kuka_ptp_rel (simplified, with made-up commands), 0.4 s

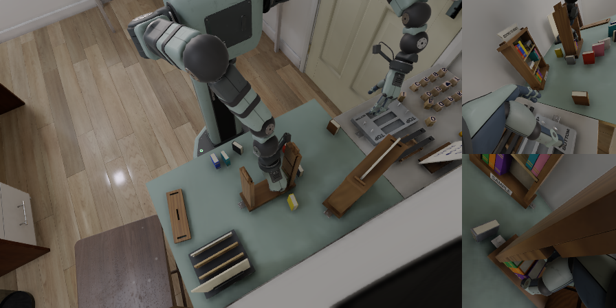R joints 116 -9 22 96 21 1 12, 498 -58 64, -28 1 -96, 96 -1 -28, 26, tips 13 11 104, 12 63 105, 5 37 56, -8 35 49. L joints 117 80 45 95 38 -29 -96, 440 365 140, -17 -25 -95, -82 58 -1, 75, tips 13 5 105, 20 -83 105, 5 -84 105, -8 -34 55. Torso joints 766. Base. Camera 744 -269 891, -44 14 -89, 47 88 -9

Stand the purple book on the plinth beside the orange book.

R: GRIP(30.7)
R: SET_thumb({thumb_x -1.0, thumb_y -11.2, thumb_z 0.3})
R: SET_index({index_x -0.5, index_y 10.8, index_z 0.5})
L: GRIP(75.7)
